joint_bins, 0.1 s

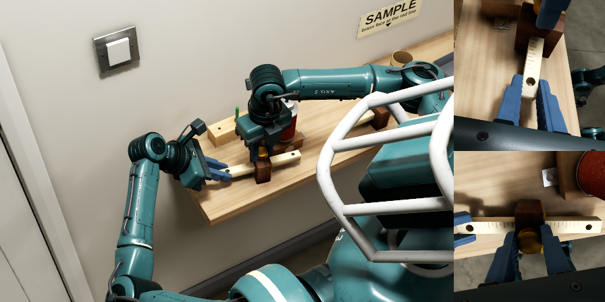R joints 86 16 -85 84 -95 94 66, 488 -28 78, 2 -1 -100, 4 -100 1, 27. L joints 49 27 -42 81 93 -84 116, 503 58 42, -13 -75 -65, -98 18 -1, 17. Torso joints 378. Base. Camera -217 445 1084, 56 -31 -76, -48 -88 1

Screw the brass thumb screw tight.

128 128 128 128 128 128 128 90 128 128 128 128 128 128 128 1 128 128 128 128
